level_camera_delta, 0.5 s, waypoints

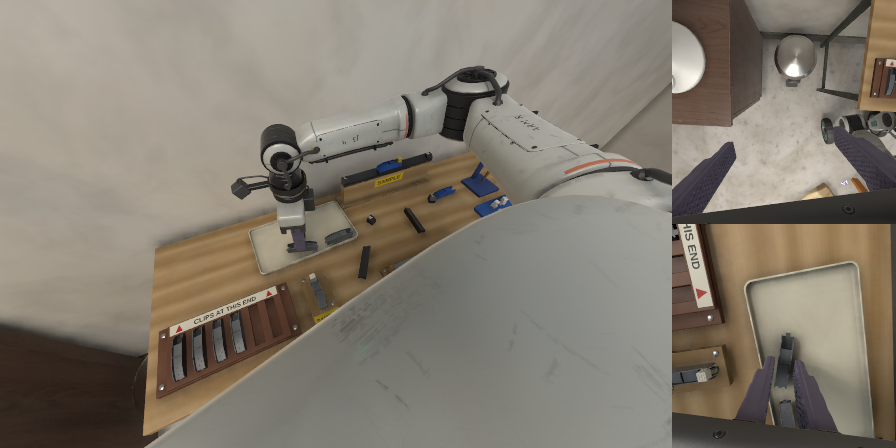R -89 469 313, 0 100 -1, -12 1 99, 25. L -549 187 -151, 0 100 0, 82 0 57, 128. Base. Head -35 52. Camera 1312, 0 79 61, 100 0 0

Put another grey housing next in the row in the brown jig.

R499515500501500500475 L500500500
